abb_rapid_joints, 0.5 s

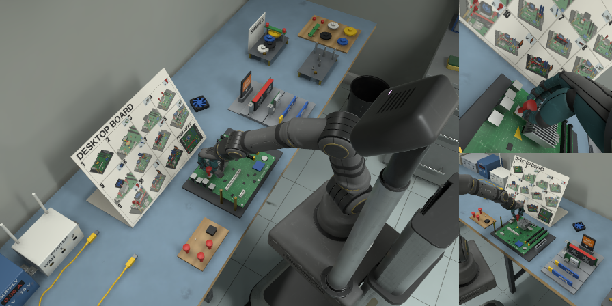R joints -74 12 -48 124 -8 13 26, 443 185 74, -2 1 -100, 98 17 -1, 14, tips 13 26 104, 20 53 105, 6 53 106. Torso joints 524. Base. Camera -167 650 1157, 45 -41 -79, -67 -74 0
MoveAbsJ [-73.5,12.1,-47.9,124.4,-7.7,12.9,26.3], vmax, fine, tool0;
g_MoveTo 14.2;
Set_thumb [12.6,26.3,104.1];
Set_index [20.3,53.2,105.5];
Set_middle [5.7,52.8,105.6];
Set_torso [523.7];
Set_base [0.0,0.0,0.0];

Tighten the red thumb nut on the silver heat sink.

MoveAbsJ [-89.7,42.2,-64.3,102.5,0.3,53.5,86.5], vmax, fine, tool0;
g_MoveTo 0.1;
Set_thumb [14.2,36.2,101.3];
Set_index [19.2,47.8,104.0];
Set_middle [5.5,47.8,104.0];
Set_base [0.0,0.1,0.0];
